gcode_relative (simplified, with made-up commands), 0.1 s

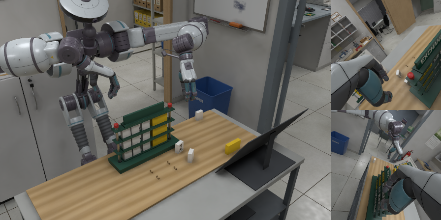R 550 -145 353, 0 1 -100, 33 95 1, 22, tips 22 37 153, 29 79 154, 6 79 155. L 665 227 275, 2 1 -100, -94 34 -1, 33, tips 21 -31 153, 30 -85 155, 6 -85 154. Base. Camera 1683 -665 988, -69 52 -51, 60 80 0

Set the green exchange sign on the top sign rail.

M2
